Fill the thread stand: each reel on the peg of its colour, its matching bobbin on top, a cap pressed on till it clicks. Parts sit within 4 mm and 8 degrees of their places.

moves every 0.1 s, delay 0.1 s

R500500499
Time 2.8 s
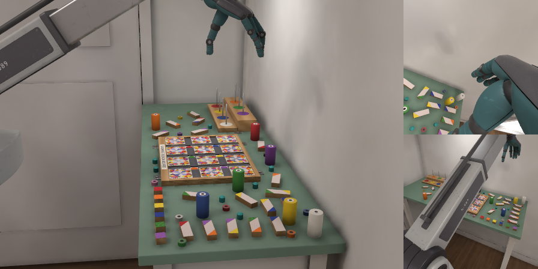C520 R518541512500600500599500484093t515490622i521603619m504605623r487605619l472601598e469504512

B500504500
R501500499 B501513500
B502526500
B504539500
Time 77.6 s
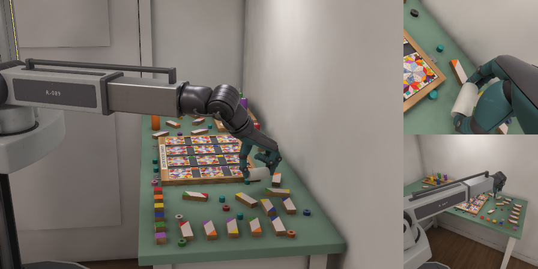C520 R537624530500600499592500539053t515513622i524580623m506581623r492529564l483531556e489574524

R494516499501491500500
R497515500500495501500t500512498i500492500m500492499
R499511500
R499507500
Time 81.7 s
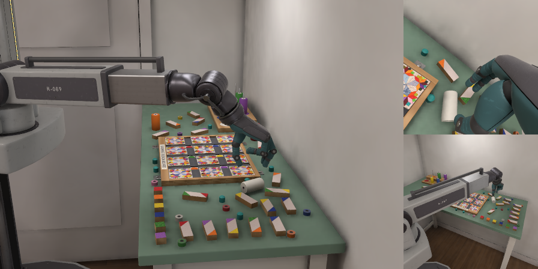C520 R533616529500600500600500502049t515514622i523578623m506579623r491531578l481532570e481568532

R500498498499519500500t501508499i500496500m500495499r500499497l501500498
R500498499500519500500t500501500i500501500m501500500r500500499l501500501
R499499499500518500500i500501500
R499499498500518500500r500501501
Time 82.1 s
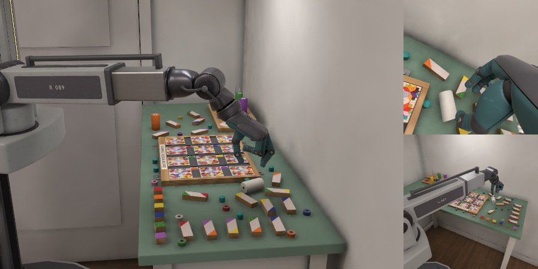C520 R533615528500600500597500477041t515520622i523576623m506575623r491531577l482532569e481567537

R499499498500518500500i500501500m500501500l500501501
R499499499500518500500
R499499499499518500500
R499500499499519501500
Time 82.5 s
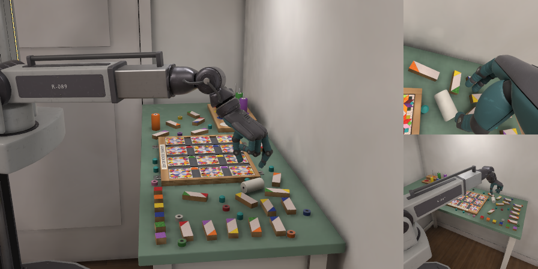C520 R532614528501600500585500448046t515517622i523578623m507578623r491532579l482532571e482567544

R500501499500519501500
R500501499500518500500
R499501498500518500500
R499503498500517500500
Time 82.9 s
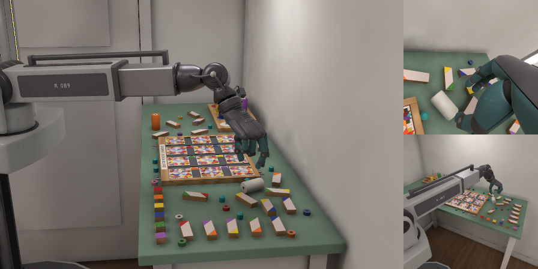C520 R532614528500600500570500428046t515517622i523578623m507578623r491532579l482532571e485567548

R500505499500514500500
R500506499500510501500
R500505499500506501500
hold
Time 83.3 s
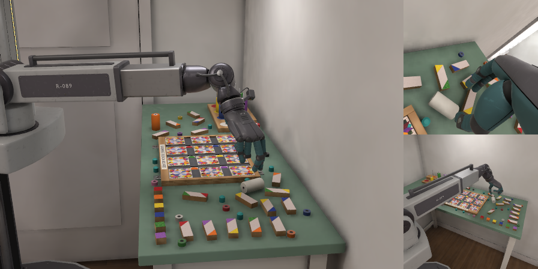C520 R531617527500600500552500414046t515517622i523578623m507578623r491532579l482532571e489568552

hold
hold
R498501498503500494500
R495502497507500488500
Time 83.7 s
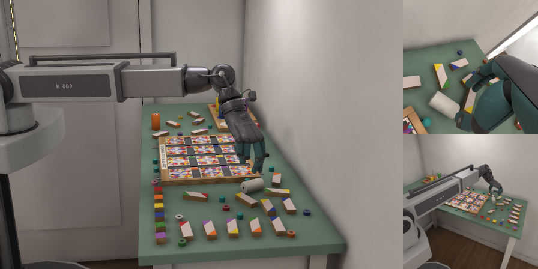C520 R531617527503600502551500414046t515517622i523578623m507578623r491532579l482532571e487569551

R494502497509499486500
R494503497509500485500
R494503498508500485500
R495503498508500486500
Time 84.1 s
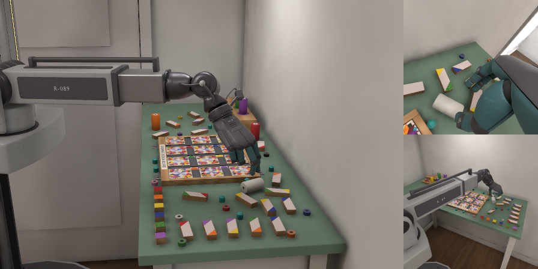C520 R529618526522597513551500414046t515517622i523578623m507578623r491532579l482532571e478571547

R495504497509500486500
R495504497509500486500
R494503498508500486500
R495505498507500487500
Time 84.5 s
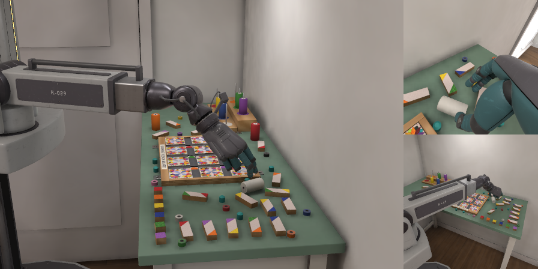C520 R527619526544586527551500414046t515517622i523578623m507578623r491532579l482532571e464578541

R499515499505500492500
R503523500
R503517501
hold
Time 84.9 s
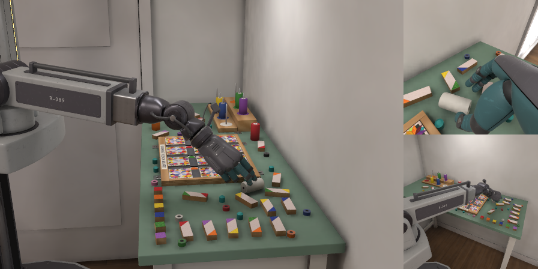C520 R528625526551581530551500414046t515517622i523578623m507578623r491532579l482532571e461585540

hold
hold
R503506500
R506512502
R507514502
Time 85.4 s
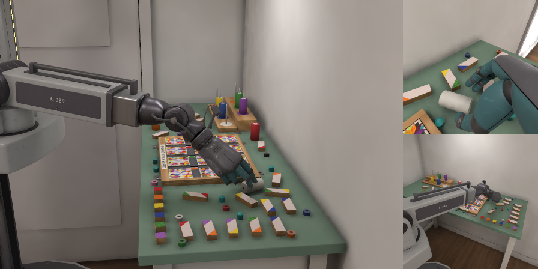C520 R528627527550581530551500414046t515517622i523578623m507578623r491532579l482532571e462587540

R506513502
R503509501
hold
hold
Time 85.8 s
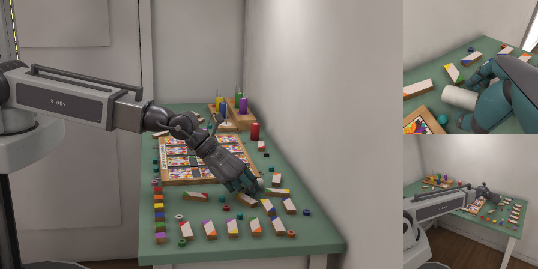C520 R530632528550581530551500414046t515517622i523578623m507578623r491532579l482532571e464591541

hold
Rt500504500i500497500m500496500
Rt500507500i500493500m500493500
Rt500511500i500490500m500490500
Rt500510500i500494500m500495500
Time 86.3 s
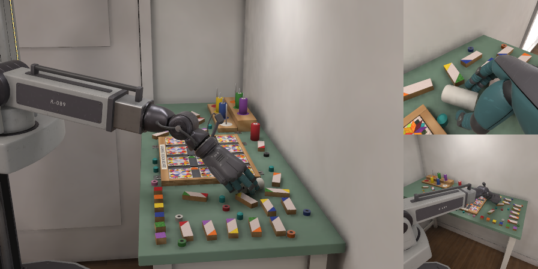C520 R530632528550581530551500414034t515523622i523572623m507572623r491532579l482532571e464591541

Rt500504500i500495500m500495500
Rt500500499i500499500m500499500
Rt501506497i500495499m500495498r500499498l501500499
Rt501514495i499493498m499492497r500499496l501499496
